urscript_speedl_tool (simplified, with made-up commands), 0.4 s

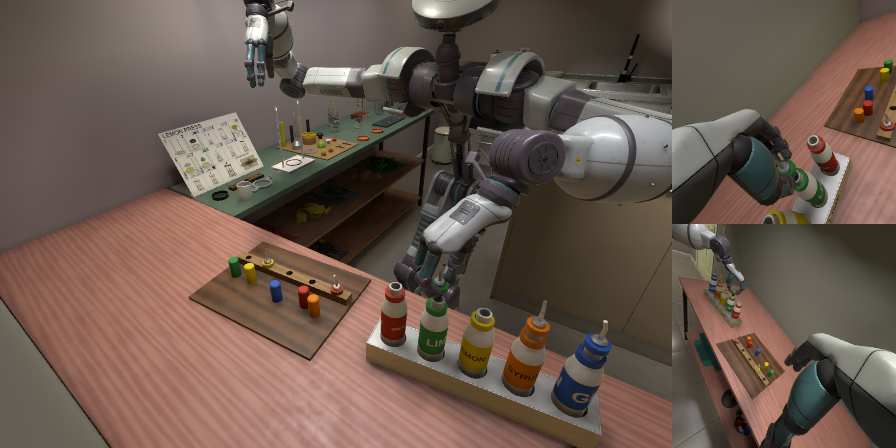R -229 161 1161, 0 100 0, -11 0 -99, 119, tips 21 -14 152, 30 130 154, 6 130 155. L 176 426 490, -1 100 1, 88 1 47, 27, tips 22 -35 153, 34 -83 154, 9 -82 154. Base. Camera 677, -2 52 85, 100 4 0

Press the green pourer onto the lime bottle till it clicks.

right: speedl(in_tool([0.000, 0.000, 0.000, 0.00, 0.00, 0.00]), a=5)
right: rq_move(0)
right: set_thumb([0.000, 0.000, 0.000])
right: set_index([0.000, 0.000, 0.000])
right: set_middle([0.000, 0.000, 0.000])
left: speedl(in_tool([-0.002, 0.001, 0.058, 0.00, 0.00, 0.00]), a=5)
left: rq_move(230)
left: set_thumb([-0.001, -0.004, 0.001])
left: set_index([0.000, 0.000, 0.000])
left: set_middle([0.001, 0.002, 0.000])
set_base([0.000, 0.000, 0.000])
